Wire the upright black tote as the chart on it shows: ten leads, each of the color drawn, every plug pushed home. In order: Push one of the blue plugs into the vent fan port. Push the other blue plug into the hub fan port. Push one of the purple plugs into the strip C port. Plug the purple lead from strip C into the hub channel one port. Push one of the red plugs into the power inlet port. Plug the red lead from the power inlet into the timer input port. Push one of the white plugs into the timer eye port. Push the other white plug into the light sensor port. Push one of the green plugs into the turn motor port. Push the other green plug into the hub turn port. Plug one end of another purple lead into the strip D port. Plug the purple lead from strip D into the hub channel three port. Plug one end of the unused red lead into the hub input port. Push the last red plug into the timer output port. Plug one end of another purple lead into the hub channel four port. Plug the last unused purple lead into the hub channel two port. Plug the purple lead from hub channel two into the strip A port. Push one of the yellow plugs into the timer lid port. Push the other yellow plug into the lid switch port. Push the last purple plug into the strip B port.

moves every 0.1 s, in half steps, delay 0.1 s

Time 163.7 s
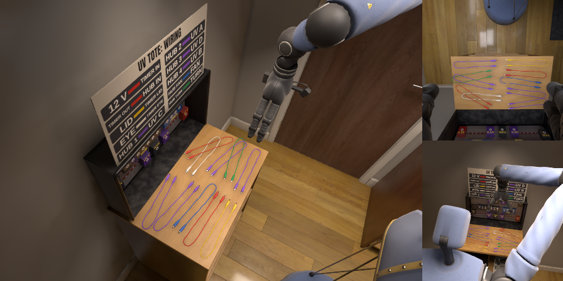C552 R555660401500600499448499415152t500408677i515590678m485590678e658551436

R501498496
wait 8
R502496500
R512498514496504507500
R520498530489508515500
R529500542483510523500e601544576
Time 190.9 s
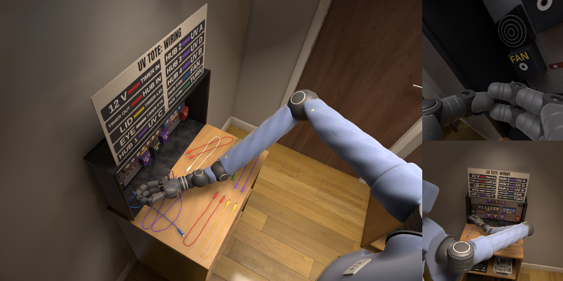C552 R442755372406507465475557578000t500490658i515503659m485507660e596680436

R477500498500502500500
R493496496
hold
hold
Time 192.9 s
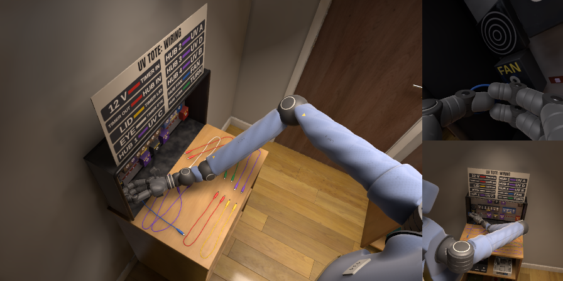C552 R428757374406506466476559577000t500490659i515503659m485507660e589682432

R501498496t500503498
R503498495i500501501
hold
hold
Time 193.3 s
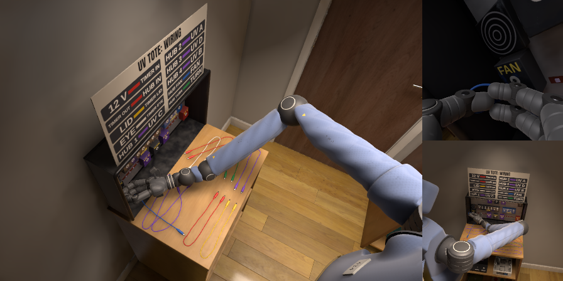C552 R428757374406506466476559577000t500490659i515503659m485507660e589683432

hold
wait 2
R498498499
R497498503500500498500
R495496505
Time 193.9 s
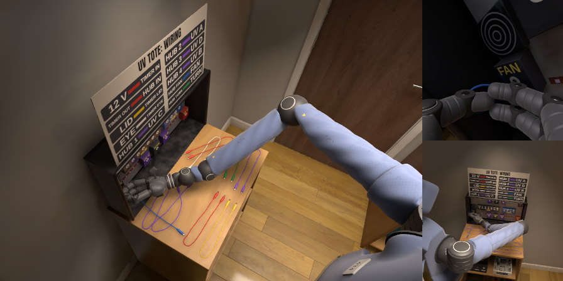C552 R428757374406506466476559577000t500490659i515503659m485507660e589682432

R500494506
R502492508
R504492509496506499500
R507492511489512499500
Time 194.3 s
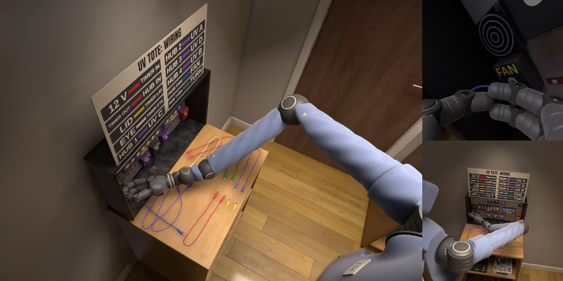C552 R428757375406507466476559577000t500490659i515504659m485507660e589682432

R507492511485516498500i500499500
R505492511485518498500
R504494509485520498500t500505497i500498499m500497498
R502494508483520498500
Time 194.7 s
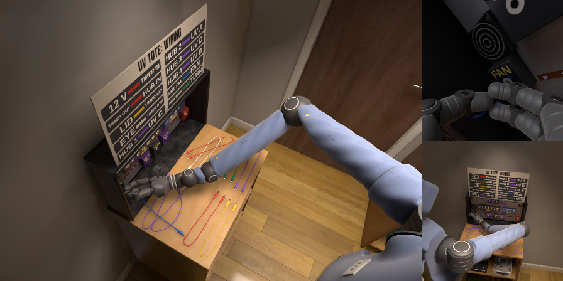C552 R430756377403506475485567573000t500490659i515503659m485507660e593685433

R502494508483520498500
R502494508485518500500t500507497i500498499m500495498
R494496510490512500500
R486498510t500508496i500498498
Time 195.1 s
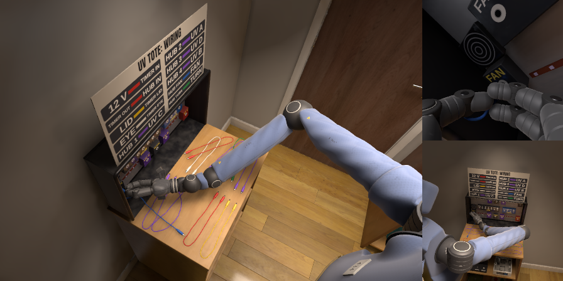C552 R431755379401506487496576565000t500489659i515503659m485507659e596690433

R484498508
R484498508t500509495i500497498m500494497
hold
hold
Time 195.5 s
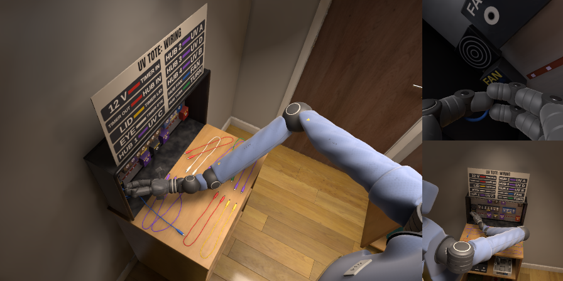C552 R429755380401505489497577564000t500489659i515502658m485507659e595691432

hold
R495498503t500510495i500497498m500493497e494494500
R499498502t500506496i500501499m500497498
R500498500500500500500t500497499i500510501m500506500
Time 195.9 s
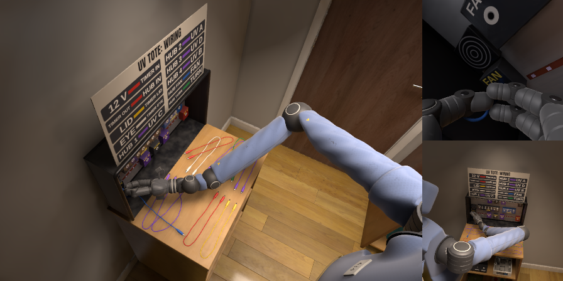C552 R429755380401505489497577564000t500490659i515502658m485507659e595691432

R501498498t500490501i500515502m500512501
R509496494t500488502i500515502m500513502
R518496489t500490501i500511501m500510501
R534494489t500496499m500504500
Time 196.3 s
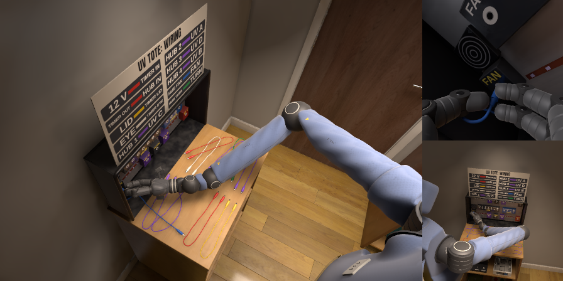C552 R430755380401505489497577564011t500482659i515514660m485516660e595690432

R551492491498500499500t500500499
R564492492486498495500
R568492493471496491500
R560492493451494483500e564480523
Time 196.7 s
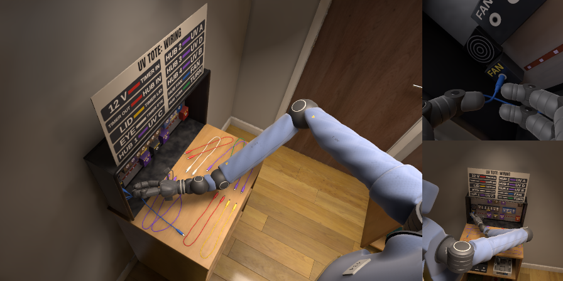C552 R440754378401507488498580561019t500478658i515520660m485520660e604689436

R548492494435492477500e557472523
R540492496429494470500
R536492495428496468500
R534490496430498466500e545470516
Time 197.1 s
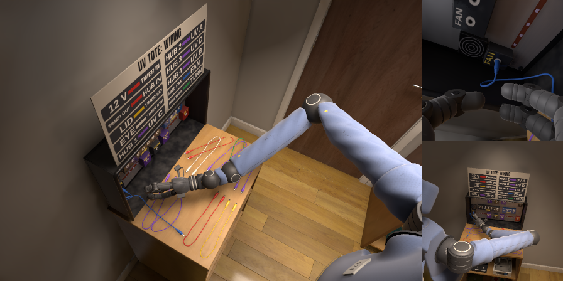C552 R451753377403515480511597521019t500479658i515520660m485520660e617685440

R532490494431500464500e536468514
R528488495433504461500e534470512
R528490495434506459500e532472511
R528488495434508457500e527470510
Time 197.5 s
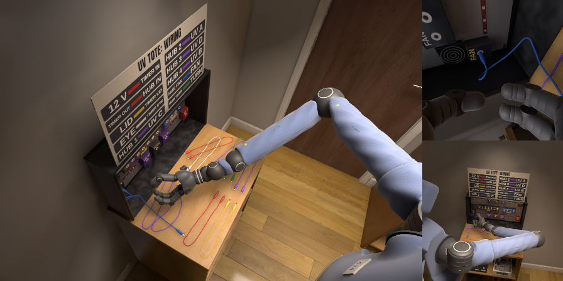C552 R458752376408526471535589471019t500479658i515520660m485520660e625680443

R527490493435512454500e520474507
R525488492439516453500e514472507
R523488492440518451500e508470506
R521486493442520450500e505474505
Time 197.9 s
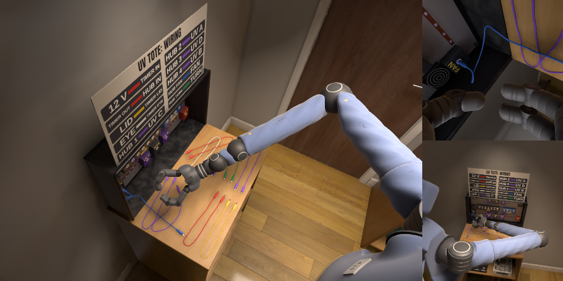C552 R465751375415538463553550431019t500479658i515520660m485520660e630675445

R523488492444522450500e501474504
R523486492446526450500
R522486490450530447500
R522486488452532446500
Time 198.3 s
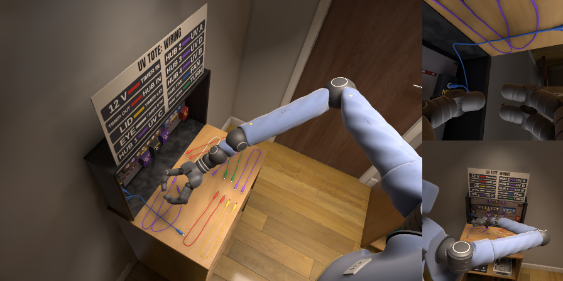C552 R470749374425550458547497412019t500479658i515520660m485520660e632670446

R522486490454534448500e486474501
R522488490458538447500
R520486491460540446500
R522488488462542446500
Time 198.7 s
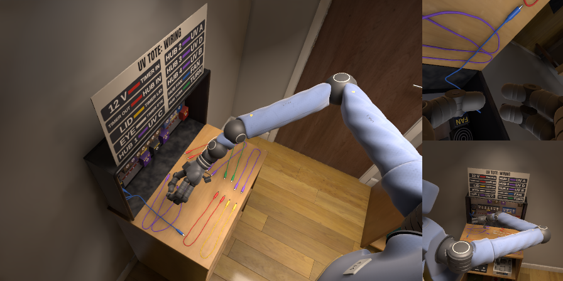C552 R475747372435562456514453413019t500479658i515520660m485520660e630665446

R522486490464544447500e477476499
R522486488468546446500e471468499
R522486488470550446500
R523486486474552447500
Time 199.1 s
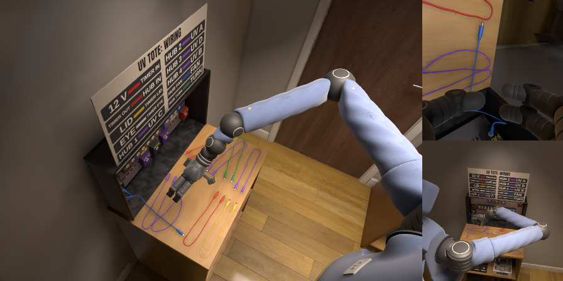C552 R481745371447573457465435433019t500479658i515520660m485520660e625660446

R524486488477552450500
R520488489482544461500
R516492490488536470500e479486497
R515492492491530473500e479482497
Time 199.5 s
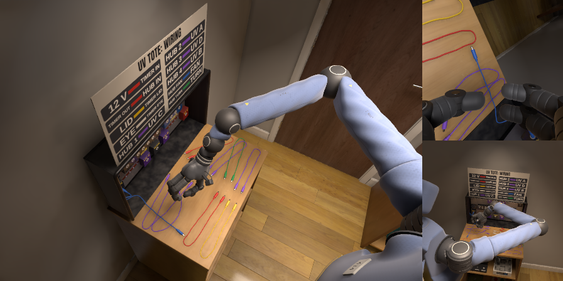C552 R486743369459582460424445466019t500479658i515520660m485520660e620657445

R512492491492528475500e481484497
R514492490492530477500
R516490490494530477500
R516490492494530477500
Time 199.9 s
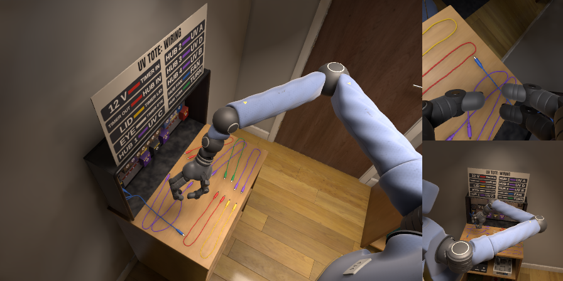C552 R490742368465586463410458488019t500479658i515520660m485520660e616653445

R516490492494532477500
R522490488496538474500
R528488487495542470500
R526488487496538474500
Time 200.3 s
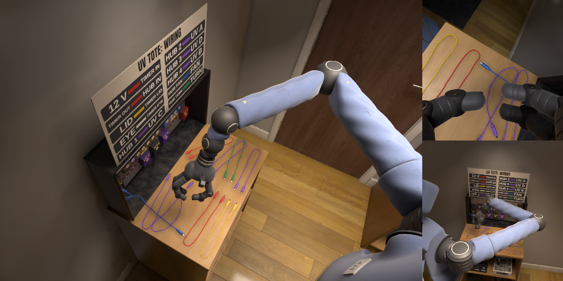C552 R494740367472590467404475514019t500479658i515520660m485520660e613652444

R520490491500526482500
R511492493500514492500
R503496495
Re498490499
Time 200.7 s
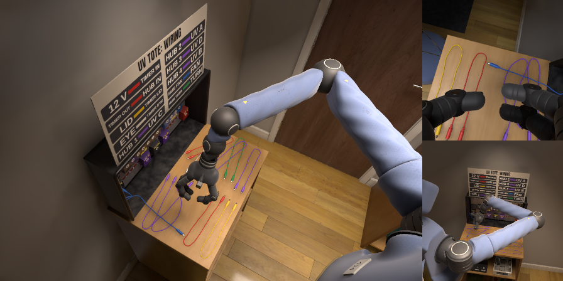C552 R498739365477593470407488534019t500479658i515520660m485520660e611650443

hold
hold
hold
hold
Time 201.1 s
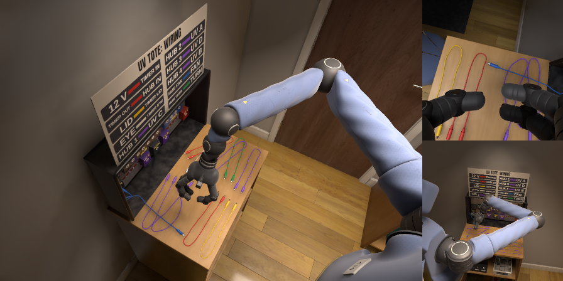C552 R498739365477593470407488534019t500479658i515520660m485520660e610649443

hold
R503498497
hold
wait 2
R497510486503486497500
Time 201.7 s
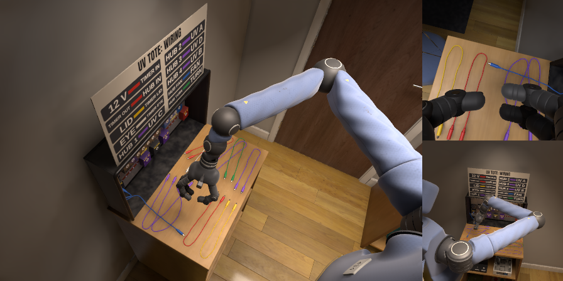C552 R499739365477593470407488534019t500479658i515520660m485520660e611649444

R496524476508472498500
R494534467510456498500e443494485
R493538465512442497500e426486477
R493538465509432496500e417484471
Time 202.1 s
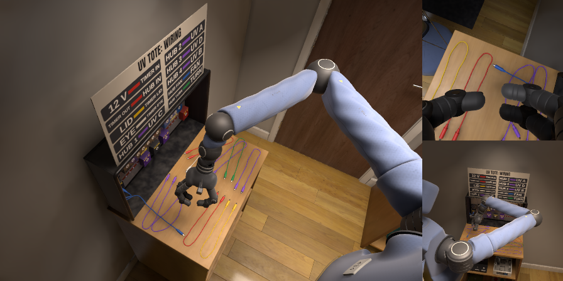C552 R498744361484594470402488515019t500479658i515520660m485520660e603648441

R493538465507424496500
R495542464505422495500
R495538464503422495500e401466449
R493540465499422494500e397446441
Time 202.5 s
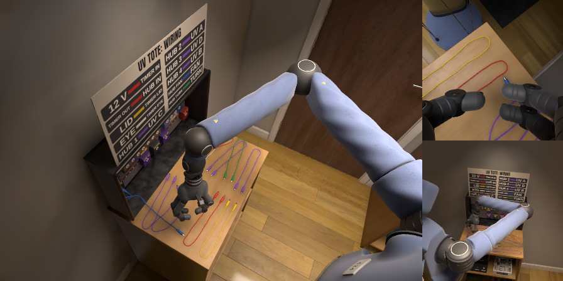C552 R497753354503596471408491461019t500479658i515520660m485520660e584646434

R491538465495424495500e402464438
R493540465492432494500e411490440
R496538466490442494500
R496530474493456496500
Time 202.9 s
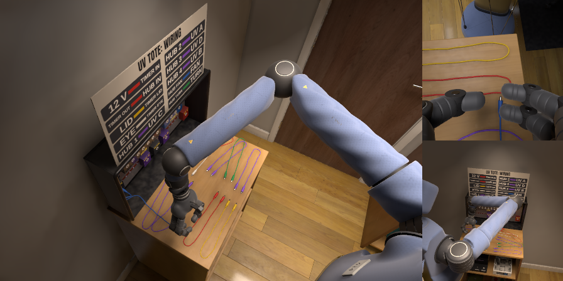C552 R496762347522594475442492419019t500479658i515520660m485520660e563638421

R499524480495472497500
R499512486498486499500
R500504492
hold
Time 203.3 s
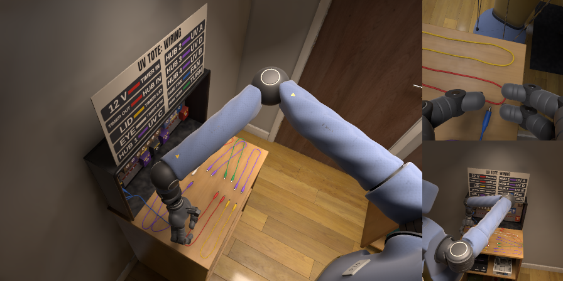C552 R496768343530592476463489408019t500479658i515520660m485520660e554640414

hold
hold
Re491468490
R500498498e482438476
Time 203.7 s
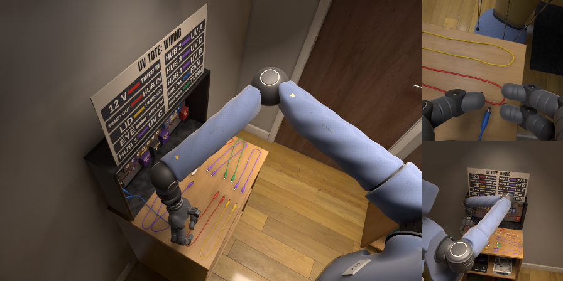C552 R496768343530593477463489408019t500479658i515520660m485520660e554640414

Re478428468
Re480432468
Re481430466
Re480434462
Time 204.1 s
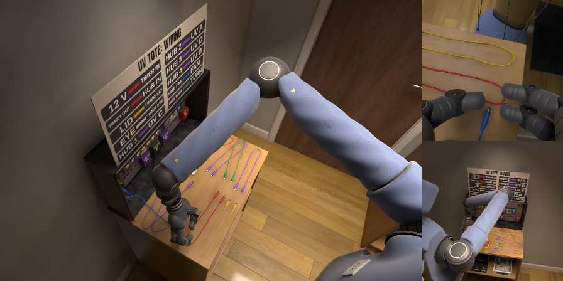C552 R496768343530593477463489408019t500479658i515520660m485520660e549625408

Re479438458
Re479442456
R500498498e478446454
Re477450450
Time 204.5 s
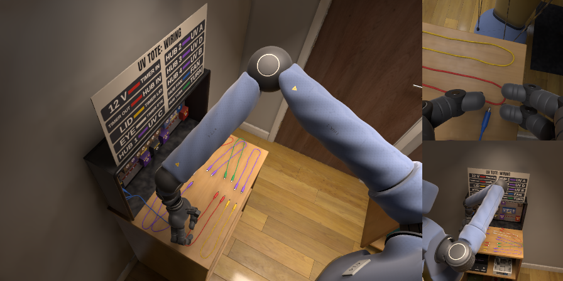C552 R496768343530592477463489408019t500479658i515520660m485520660e545611398

Re477454448
R500496498500500502500e476456446
Re478458446
Re479468448
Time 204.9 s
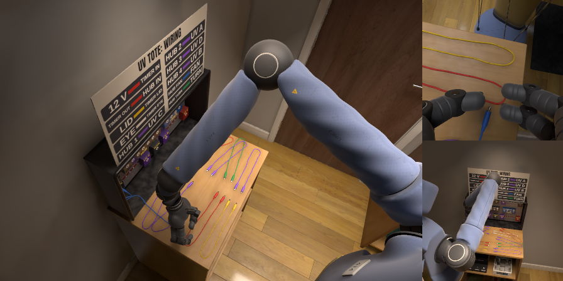C552 R496768343530593477463489408019t500479658i515520660m485520660e540600386

R500498500
Re493498489
R500498500
hold
